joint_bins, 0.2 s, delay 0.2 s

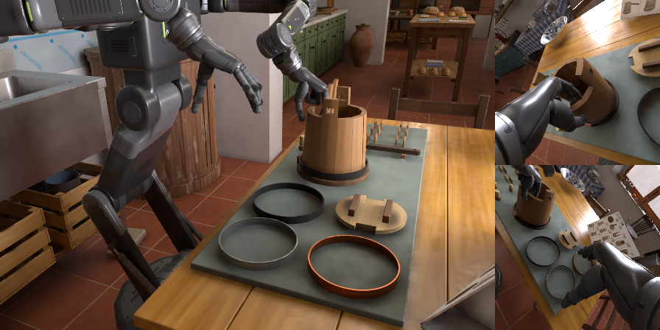R joints 82 89 -79 127 -94 56 -169, 370 -317 1092, 0 1 -100, 87 49 0, 96, tips 15 -12 123, 21 106 124, 4 106 125, -13 107 122, -28 104 102. L joints 88 16 -106 105 53 -91 124, 447 32 975, -2 -5 -100, -87 -49 4, 30, tips 15 -24 124, 23 -69 126, 6 -69 125, -10 -41 64, -22 -39 58. Torso joints 392. Base. Camera 729 -1010 1315, -38 83 -41, 91 40 -2

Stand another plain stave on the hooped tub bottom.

128 128 128 128 128 128 128 255 128 128 128 128 128 128 128 128 128 128 128 128 128 128 128 136 135 135 135 137 123 120 79 128 128 128 128 128 128 128 128 128 128 128 128 128 128 128 128 128 128 128
